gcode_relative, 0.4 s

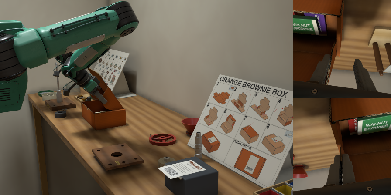R 493 83 130, 62 0 -78, 1 100 1, 3. L 500 303 160, 53 -5 -84, 14 99 3, 44. Base. Camera -32 -1345 521, 45 86 -24, 88 -47 -3

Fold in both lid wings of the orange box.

T1 G91 G1 X0.8 Y-0.4 Z0.4 A-0.2 B0.4 C-0.1 S4.1
T2 G91 G1 X8.1 Y33.5 Z4.2 A0.5 B3.6 C-24.2 S57.8
